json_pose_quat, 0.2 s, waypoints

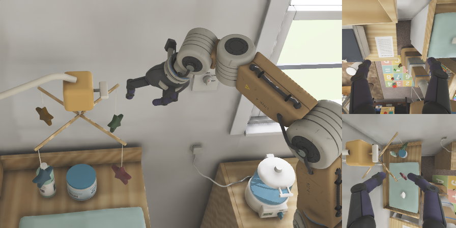R 368 -593 1547, 31 -37 -88, -94 3 -35, 49, tips 0 -38 146, 0 27 147. L 560 280 1391, 0 0 -100, 0 -100 0, 126, tips 0 75 146, 0 -74 147. Camera 503 116 2259, -19 -67 -72, -98 16 10
{"right": {"position": [0.368, -0.593, 1.547], "rotation": [0.007, 0.651, -0.717, 0.249], "gripper": 0.049, "thumb": [0.000, -0.038, 0.146], "index": [0.000, 0.027, 0.147]}, "left": {"position": [0.560, 0.280, 1.391], "rotation": [0.000, 1.000, 0.000, -0.001], "gripper": 0.126, "thumb": [0.000, 0.075, 0.146], "index": [0.000, -0.074, 0.147]}}

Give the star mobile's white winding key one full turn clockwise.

{"right": {"position": [0.376, -0.615, 1.537], "rotation": [-0.092, 0.664, -0.671, 0.317], "gripper": 0.034, "thumb": [0.000, -0.026, 0.146], "index": [0.000, 0.023, 0.147]}, "left": {"position": [0.559, 0.279, 1.391]}}
